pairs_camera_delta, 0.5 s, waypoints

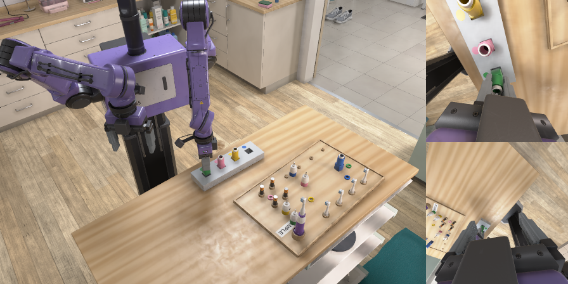R -221 12 981, 5 75 66, -99 -5 13, 94. L -27 83 1313, 5 76 65, 13 64 -76, 24. Base. Camera 1004, -5 -76 -65

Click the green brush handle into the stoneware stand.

R: position x=+0 y=+0 z=+0 | L: position x=+1 y=+5 z=+4 rotation rx=+0.2 ry=+0.8 rz=-0.9 grip=-24 | base forward=+0 left=+0 turn_left=+0.0
